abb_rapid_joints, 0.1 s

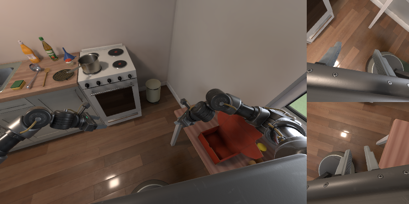R joints 39 48 -52 123 -74 -38 -78, 456 -231 217, 37 29 -88, 62 -79 0, 30. L joints 42 47 -51 104 -60 -19 -113, 532 225 219, 33 -48 -82, -82 -57 0, 74. Torso joints 915. Base. Camera 126 -14 827, 63 -12 -77, -19 -98 0
T_ROB_R: MoveAbsJ [38.9,48.1,-51.7,123.1,-73.8,-38.3,-78.1], vmax, fine, tool0;
T_ROB_R: g_MoveTo 30.2;
T_ROB_L: MoveAbsJ [42.4,47.4,-51.4,104.3,-60.3,-19.5,-112.8], vmax, fine, tool0;
T_ROB_L: g_MoveTo 74.0;
Set_torso [915.1];
Set_base [0.0,0.0,0.0];

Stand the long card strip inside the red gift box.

T_ROB_R: MoveAbsJ [38.8,48.3,-51.7,123.4,-73.8,-38.4,-77.9], vmax, fine, tool0;
T_ROB_L: MoveAbsJ [42.4,47.4,-51.4,104.6,-60.4,-19.7,-112.5], vmax, fine, tool0;
Set_base [0.0,0.0,-6.7];
